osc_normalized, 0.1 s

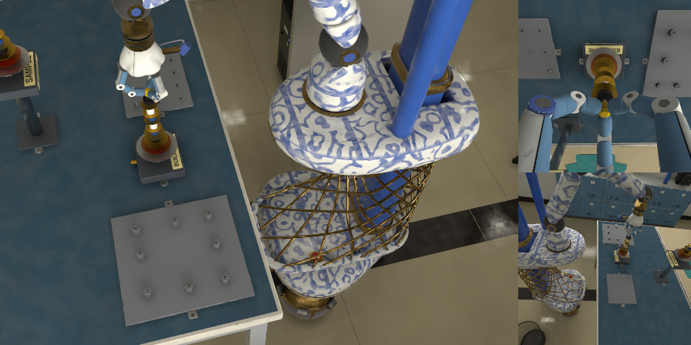R 514 18 1045, 1 1 -100, 49 87 1, 9, tips 0 -13 132, 11 6 132, -11 6 131. Base. Camera 531 942 2028, -17 -55 -82, -97 25 3

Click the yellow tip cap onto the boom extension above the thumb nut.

[0.001, 0.000, -0.005, 0.000, 0.000, 0.000, 1.00, 0.000, 0.000, 0.000, 0.000, 0.000, 0.000, 0.000, 0.000, 0.000, 0.000, 0.000, 0.000]
